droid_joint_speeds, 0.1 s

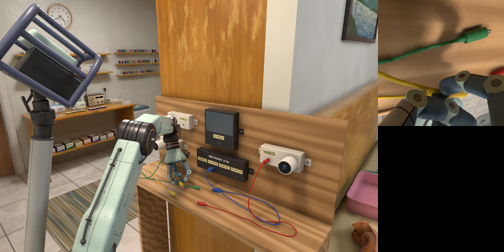R joints -30 26 69 -21 94 148, 474 180 873, -17 -38 -91, -38 -83 41, 15, tips 0 28 103, 9 2 131, -9 2 132. Torso joints 53. Base. Camera -190 -503 1393, 71 66 -27, 68 -74 -3

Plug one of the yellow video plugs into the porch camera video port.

[-0.21, -0.31, 0.10, -0.13, -0.05, -0.51, 1.00, 0.000, 0.000, 0.000, 0.000, 0.000, 0.000, 0.000, 0.000, 0.000, 0.000, 0.000, 0.000, 0.00]
